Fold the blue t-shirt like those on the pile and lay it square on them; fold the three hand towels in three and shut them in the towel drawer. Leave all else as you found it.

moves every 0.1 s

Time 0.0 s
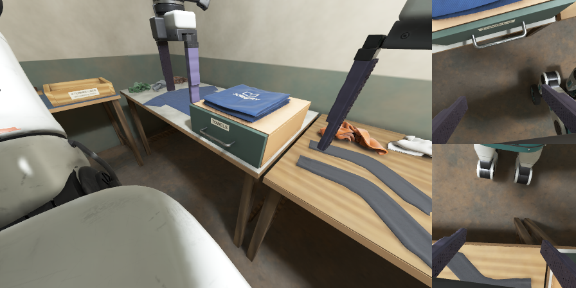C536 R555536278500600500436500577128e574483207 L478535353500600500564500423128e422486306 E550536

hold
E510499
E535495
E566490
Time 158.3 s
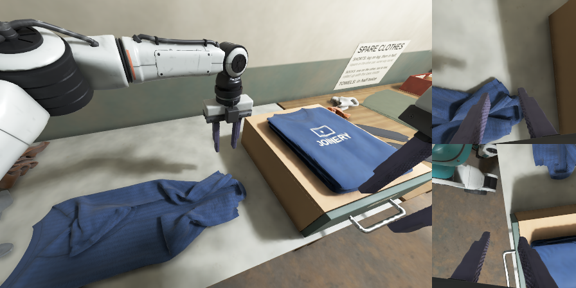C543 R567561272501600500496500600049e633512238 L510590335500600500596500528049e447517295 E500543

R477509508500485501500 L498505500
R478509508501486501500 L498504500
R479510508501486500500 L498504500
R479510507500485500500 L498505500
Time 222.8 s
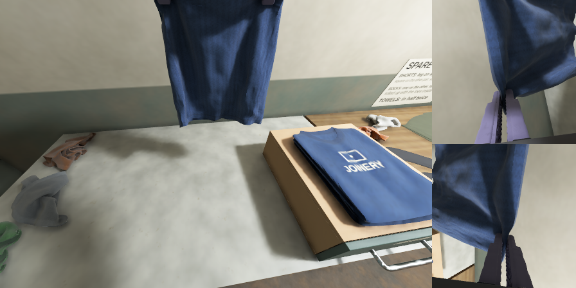C543 R529497352500562579500421562008e590482265 L476497352500562579500579438008e414483266 E500543

hold
hold
hold
hold
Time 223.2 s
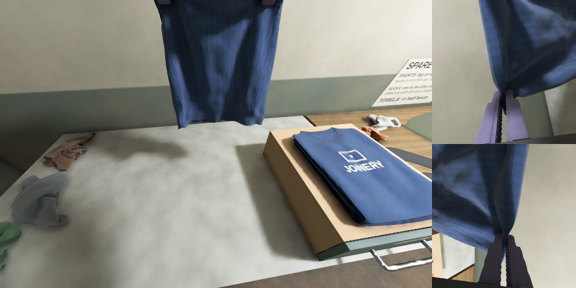C543 R529497352500562579500421562008e590482265 L476497352500562579500579438008e414483266 E500543

hold
hold
hold
hold
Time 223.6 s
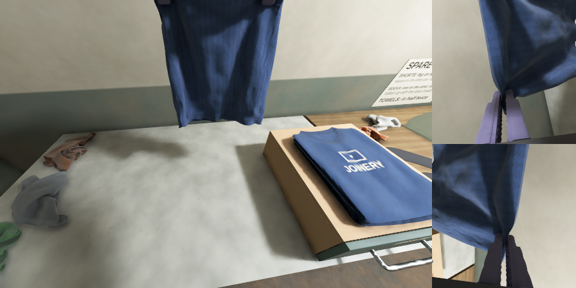C543 R529497352500562579500421562008e590482265 L476497352500562579500579438008e414483266 E500543

hold
hold
hold
hold
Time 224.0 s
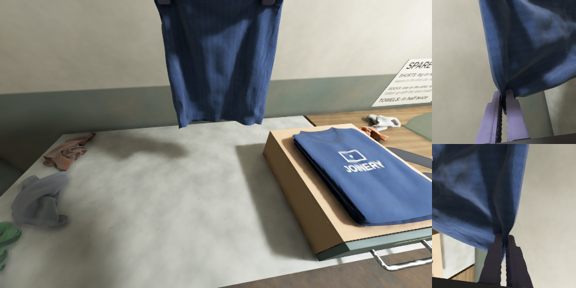C543 R529497352500562579500421562008e590482265 L476497352500562579500579438008e414483266 E500543

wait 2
B500500501
B499500505
B498500512
B497500519
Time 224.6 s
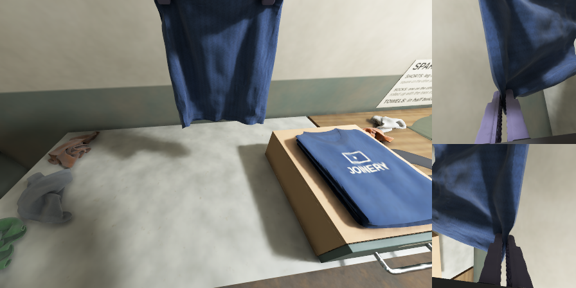C543 R529497352500562579500421562008e591482264 L476497352500562579499579438008e415483267 E500543

B496500526
R499500500 L499500500 B495500533
B495500540
L498500499 B494500546
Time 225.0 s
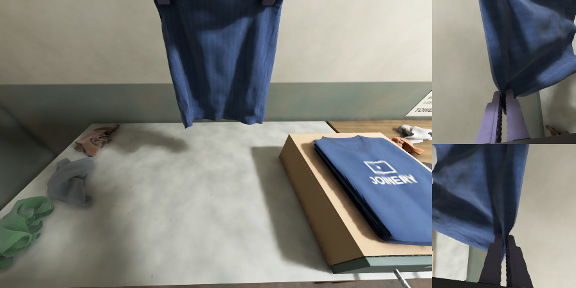C543 R529497352500562579500421562008e591482264 L476497352500562579499579438008e415483268 E500543

R499499500 B492499552
B491499557
R499499499 B491500562
B491500567
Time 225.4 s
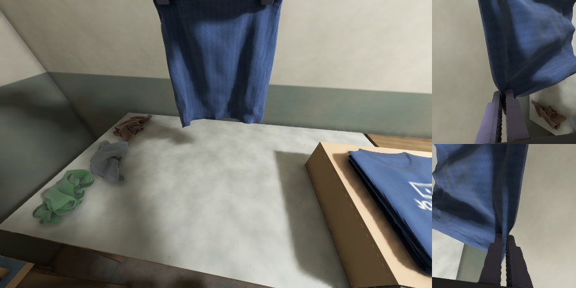C543 R528497352500562579500421562008e590482265 L475497352500562579499579438008e414483266 E500543

B490499571
B489499574
L500499499 B489499577
Le500497497 B489499579
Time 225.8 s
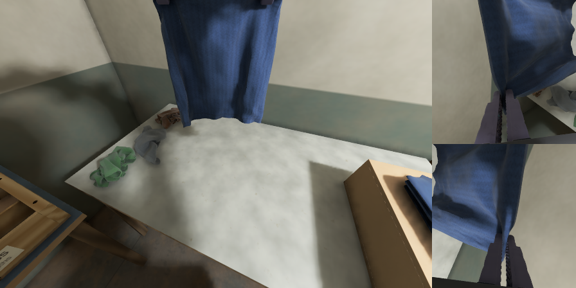C543 R528497352500562579500421562008e591482263 L475497352500562579499579438008e415483270 E500543

B488499581
B488499582
B488499582
B488499581
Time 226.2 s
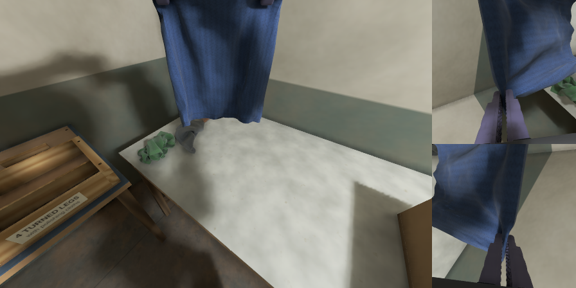C543 R528497352501562579500421562008e592482263 L475497352500562579500579438008e415482269 E500543

R500500500 B489499580
B489499578
B489500576
B489500573
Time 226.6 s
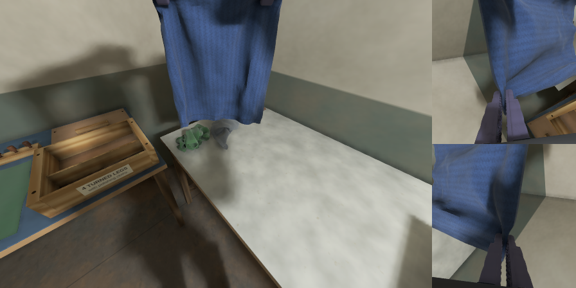C543 R528497352501562579500421562008e591482263 L475497352500562579499579438008e415482269 E500543

B490499570
B491499565
L501500500500499500500 B492499560
R501500500 L501500500 B492500555
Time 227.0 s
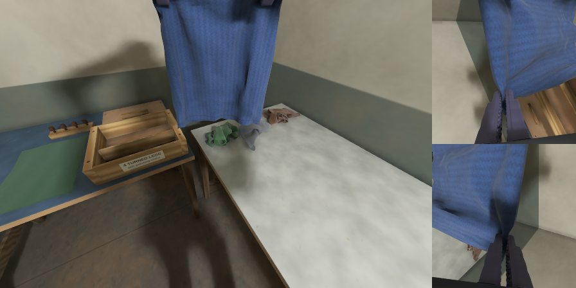C543 R528497352501562579500421562008e591482264 L475497352500562579500579438008e415482268 E500543

B493500550
B494500544
B494500538
R501500500 B495500531
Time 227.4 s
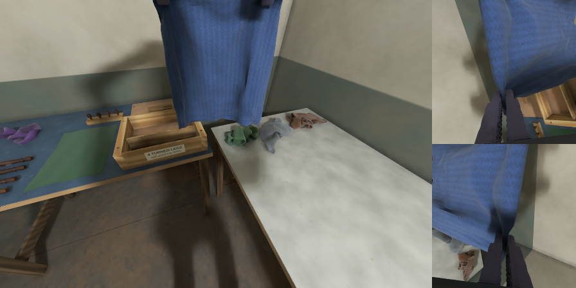C543 R528497352501562579500421562008e591482264 L475497352499562579500579438008e415482267 E500543

B497500524
L501500500 B498500516
R502500500 L502500501500500500500 B499500509
B498500503
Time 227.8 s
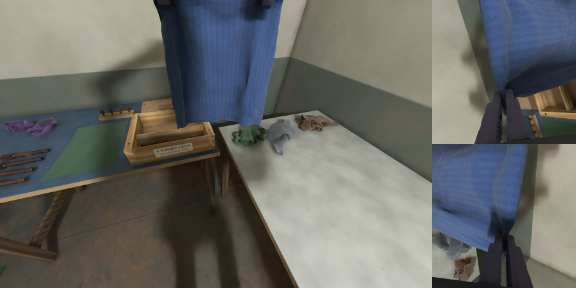C543 R529497352500562579500421562008e590482265 L476497352500562579500579438008e414482266 E500543

B493500500
B485500499
B477500500
B468500500
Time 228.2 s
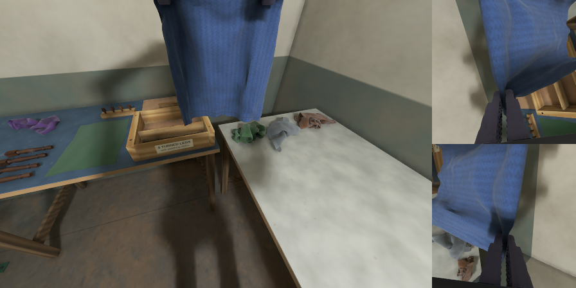C543 R529497352500562579500421562007e590482266 L476497352500562579500579438008e414482267 E500543

B460500500
B454500500
B448500500
B443500499
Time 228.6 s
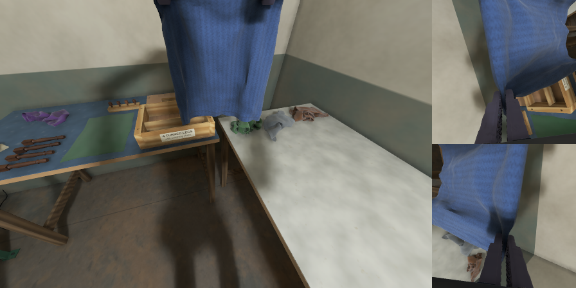C543 R529497352500562579500421562007e590482268 L476497352499562579500579438008e414482269 E500543

B438500499
B435500499
B433500499
B432500500
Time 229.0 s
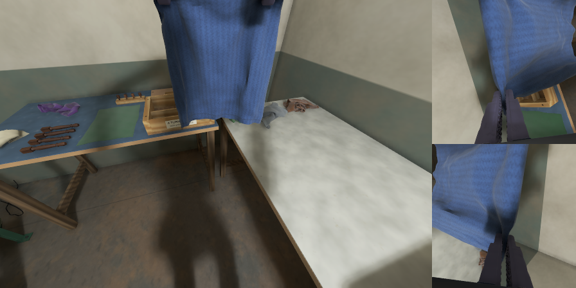C543 R529497352500562579500421562007e590482265 L476497352499562579500579438008e414482266 E500543

B432500500
B434500499
B436500499
B439500499
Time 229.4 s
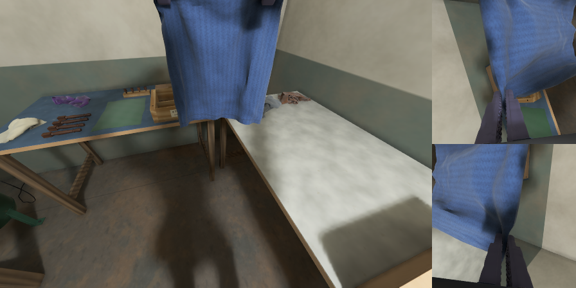C543 R529497352500562579500421562008e590482269 L476497352499562579500579438008e414482269 E500543

B443500500
B449500500
B455500500
B462500499
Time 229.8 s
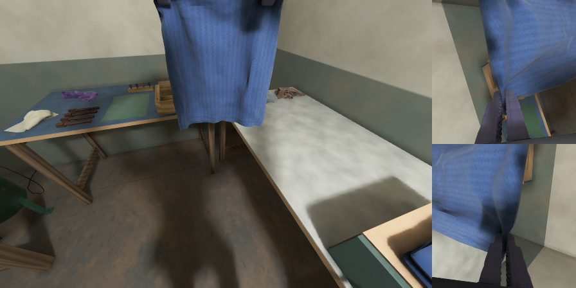C543 R529497352500561579500421561008e590482267 L476497352500561579500579439008e414482268 E500543

B469500499
B477500500
B485500500
R500501502
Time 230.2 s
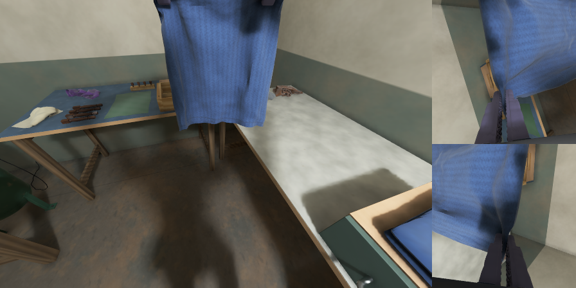C543 R529497352500561579500421561008e590482266 L476497352500561579500579439008e414482266 E500543

B500500497
B501500490
B500500482
B499500474
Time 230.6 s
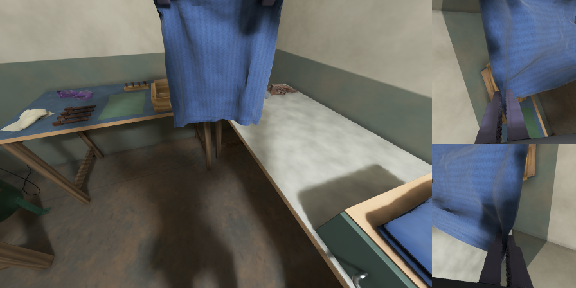C543 R529497352500562579500421562008e590482266 L476497352500562579500579438008e414482265 E500543

R501499499 L501499499 B499500466
B500500459
R501500500 L501500501 B500500453
L501500500500501500500 B500500447
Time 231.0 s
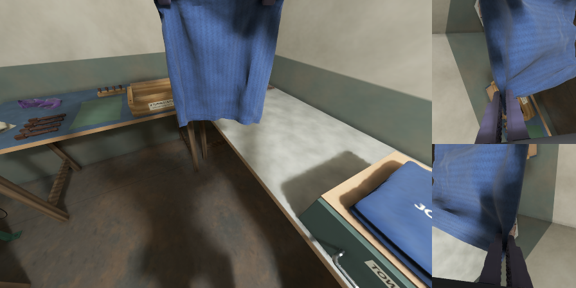C543 R529497352500562579500421562008e589482267 L476497352500562579500579438008e413482264 E500543

B500500441
R501499499 B500500436
L501500500 B500500432
B500500428
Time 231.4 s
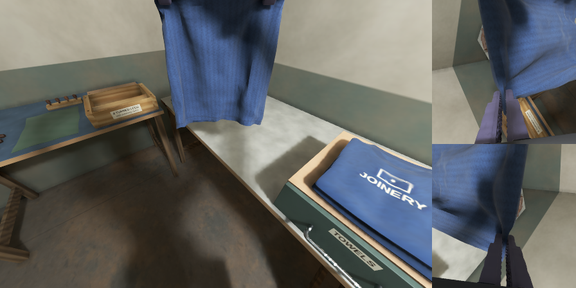C543 R529497352500562579500421562008e589482267 L476497352500562579499579438008e413482263 E500543

R500500500500501500500 B500500424
B500500421
R501500499 B500500420
B500500420
